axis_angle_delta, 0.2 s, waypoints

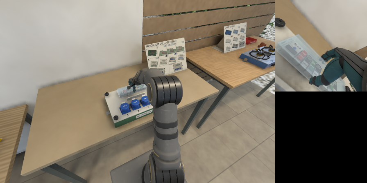R 586 -103 98, 9 0 -100, 100 -2 9, 53, tips 12 6 104, 18 71 105, 4 71 105. Base. Camera 14 124 666, 64 -30 -70, -43 -90 0

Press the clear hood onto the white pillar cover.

position: 0.0 0.1 -0.3; gripper: 3.8; thumb: 0.3 3.4 -0.7; index: -0.1 -2.2 -0.4; middle: 0.0 -1.2 -0.3
base: 0.0 0.1 0.0
